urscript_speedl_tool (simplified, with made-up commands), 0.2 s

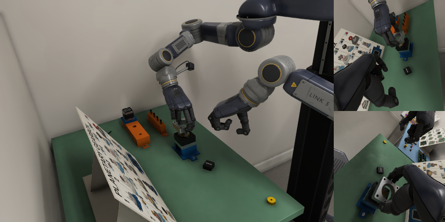R 17 486 804, 0 100 0, 44 0 -90, 55, tips 15 10 124, 23 80 125, 6 80 125, -10 42 56, -22 42 51. L 141 436 650, 0 100 0, 87 0 -49, 27, tips 16 -18 107, 16 -76 108, 6 -44 74, -10 -40 66, -22 -39 60. Base. Camera 607, -4 47 88, 100 9 0

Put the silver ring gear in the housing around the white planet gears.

right: speedl(in_tool([0.002, 0.002, 0.010, 0.00, 0.00, 0.00]), a=5)
right: rq_move(148)
right: set_thumb([0.000, 0.000, 0.000])
right: set_index([0.000, 0.000, 0.000])
right: set_middle([0.000, 0.000, 0.000])
right: set_ring([0.000, 0.000, 0.000])
right: set_little([0.000, 0.000, 0.000])
left: speedl(in_tool([0.000, 0.000, 0.000, 0.00, 0.00, 0.00]), a=5)
left: rq_move(183)
left: set_thumb([0.000, 0.000, 0.000])
left: set_index([0.000, 0.000, 0.000])
left: set_middle([0.000, 0.000, 0.000])
left: set_ring([0.000, 0.000, 0.000])
left: set_little([0.000, 0.000, 0.000])
set_base([0.000, 0.000, 0.00])
